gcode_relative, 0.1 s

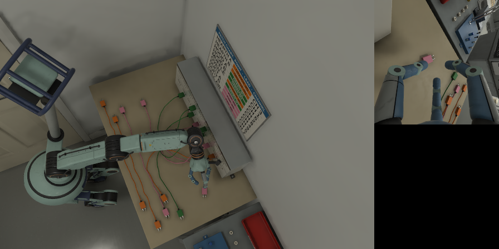R 694 -119 87, 20 -67 -71, -73 -59 34, 41, tips 0 -29 146, 24 14 147, -24 14 147. Base. Camera 496 -347 1478, 9 35 -93, 100 -4 8

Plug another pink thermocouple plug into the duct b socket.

G91 G1 X0.9 Y-1.0 Z-9.7 A0.1 B-0.1 C-0.4 S40.5
